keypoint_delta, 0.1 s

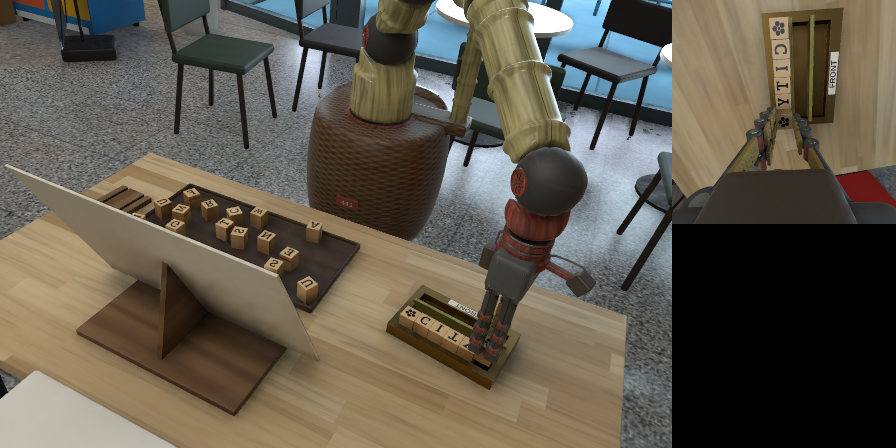R 276 594 548, -1 100 0, 60 0 80, 25. Base. Camera 668, 4 59 81, 100 -7 0

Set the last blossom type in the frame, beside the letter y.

R499505501516500519486500479
